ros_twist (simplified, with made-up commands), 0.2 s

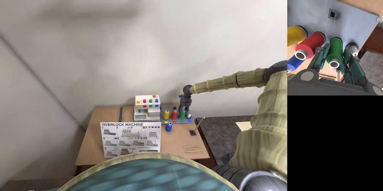R 616 -507 107, -20 3 -98, -17 -98 0, 42. Base. Head -13 46. Camera 130 -20 920, 68 -16 -72, -22 -97 0

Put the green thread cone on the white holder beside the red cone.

twist: {linear: {x: -0.001, y: -0.001, z: -0.010}, angular: {x: 0.00, y: 0.00, z: 0.00}}
gripper: {position: 0.055}
cmd_vel: {linear: {x: 0.000, y: 0.000}, angular: {z: 0.00}}
head: {pan: 0.00, tilt: 0.00}
